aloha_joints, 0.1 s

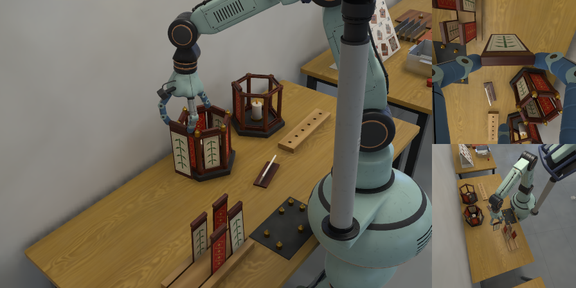R joints -33 11 102 3 59 54, 386 266 402, 2 11 -99, 92 -39 -3, 108, tips 0 -37 146, 37 25 147, -90 52 134. Torso joints 321. Base. Camera -376 959 1069, 55 -59 -59, -75 -66 -4
[-0.572, 0.192, 1.787, 0.053, 1.030, 0.950, 0.76, 0.000, -0.037, 0.146, 0.037, 0.025, 0.147, -0.090, 0.052, 0.134, 0.321, 0.000, 0.000, 0.000]

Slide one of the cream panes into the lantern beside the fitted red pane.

[-0.572, 0.189, 1.790, 0.054, 1.029, 0.949, 0.66, 0.000, -0.032, 0.145, 0.032, 0.019, 0.146, -0.090, 0.052, 0.134, 0.321, 0.002, -0.034, 0.000]
